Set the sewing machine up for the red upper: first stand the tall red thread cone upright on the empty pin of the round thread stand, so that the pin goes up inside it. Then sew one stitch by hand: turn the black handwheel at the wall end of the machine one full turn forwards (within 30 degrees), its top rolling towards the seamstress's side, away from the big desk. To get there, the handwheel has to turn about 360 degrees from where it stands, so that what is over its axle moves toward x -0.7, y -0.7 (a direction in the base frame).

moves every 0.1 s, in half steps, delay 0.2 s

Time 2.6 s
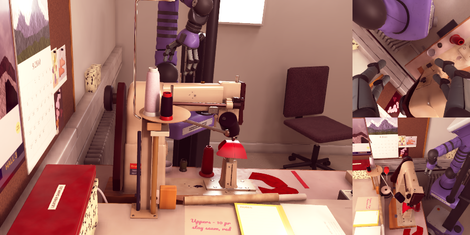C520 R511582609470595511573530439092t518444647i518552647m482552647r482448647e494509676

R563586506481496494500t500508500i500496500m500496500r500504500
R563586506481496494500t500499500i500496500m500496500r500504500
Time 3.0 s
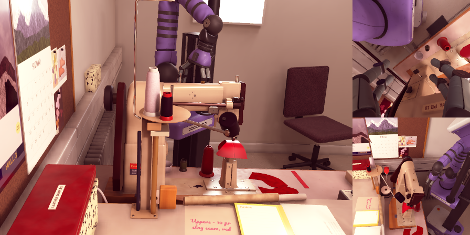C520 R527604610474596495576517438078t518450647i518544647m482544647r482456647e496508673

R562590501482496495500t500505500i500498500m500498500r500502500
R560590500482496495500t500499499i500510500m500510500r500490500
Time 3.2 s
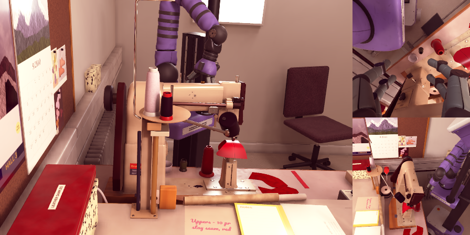C520 R534614610476596487577511438066t518455647i518537647m482537647r482463647e498508668

R559590497482494495500
R558590492484494496500
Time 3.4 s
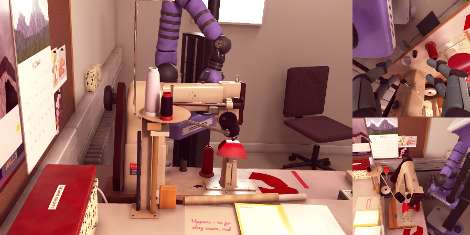C520 R540624610477595481578506438070t518455647i518542647m482542647r482458647e502508659

R553592484485496498500e575530400
R540586474481494505500
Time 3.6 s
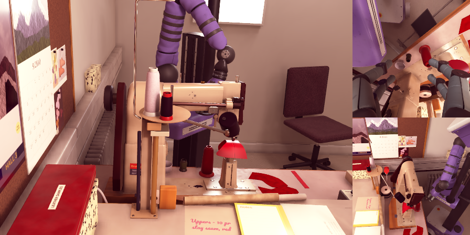C520 R546634608478594475580502440074t518455646i518545646m482545646r482456646e508510647

R524578470474490513500
R511562472470490515500
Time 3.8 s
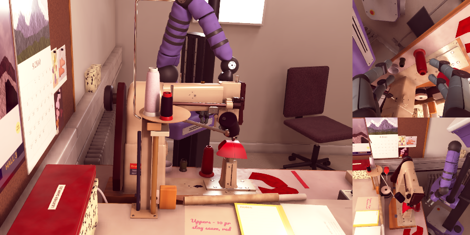C520 R550641606477592470581501441074t518455646i518545646m482545646r482455646e518515638

R505546480467490518500
R501536487466490520500
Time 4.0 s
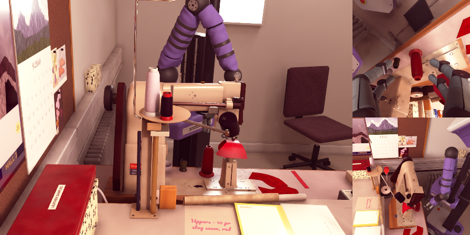C520 R551650602472586456584500446074t518455646i518545646m482545646r482455646e529521632

R500532488467490518500
R498528487470490517500
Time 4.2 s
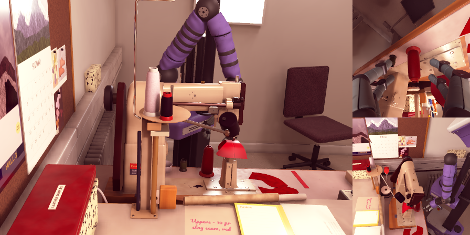C520 R551653601469579447586499448074t518455646i518545646m482545646r482455646e539526630

R496524491473490515500
R496516495480494511500
